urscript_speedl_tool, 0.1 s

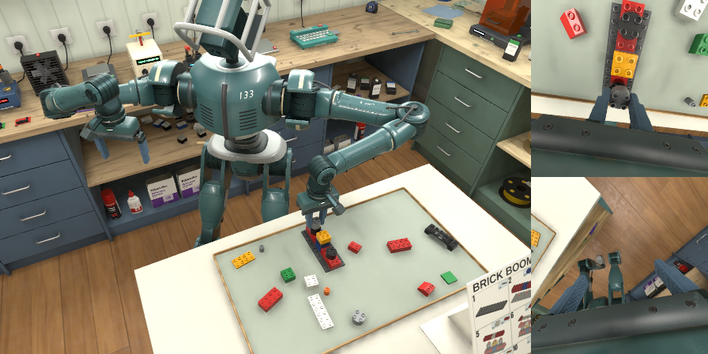R -397 672 808, 0 100 0, -98 0 18, 110. L 132 881 741, -1 100 0, -94 0 -34, 31. Base. Camera 958, -1 68 73, 100 2 0

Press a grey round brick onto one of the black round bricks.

speedl(in_tool([0.000, 0.000, 0.000, 0.00, 0.00, 0.00]), a=5) # right
rq_move(0) # right
speedl(in_tool([0.000, 0.000, 0.000, -0.02, 0.02, -0.05]), a=5) # left
rq_move(205) # left
set_base([0.000, 0.000, 0.00])
